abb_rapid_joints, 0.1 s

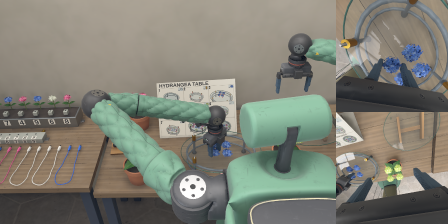R joints 111 53 -90 119 -71 99 -113, 632 -215 382, 0 0 -100, 0 -100 0, 110. L joints 104 44 -113 132 88 -74 129, 556 121 110, 0 0 -100, 68 -73 0, 46. Torso joints 590. Camera -555 257 1168, 80 5 -59, 1 -100 -7
T_ROB_R: MoveAbsJ [111.3,53.4,-89.9,119.2,-70.7,98.6,-112.7], vmax, fine, tool0;
T_ROB_R: g_MoveTo 110.0;
T_ROB_L: MoveAbsJ [103.8,44.4,-112.9,131.6,88.4,-73.7,128.5], vmax, fine, tool0;
T_ROB_L: g_MoveTo 46.3;
Set_torso [590.3];

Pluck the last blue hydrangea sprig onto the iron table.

T_ROB_L: MoveAbsJ [103.3,44.2,-113.1,131.5,87.6,-73.4,128.7], vmax, fine, tool0;
T_ROB_L: g_MoveTo 44.8;
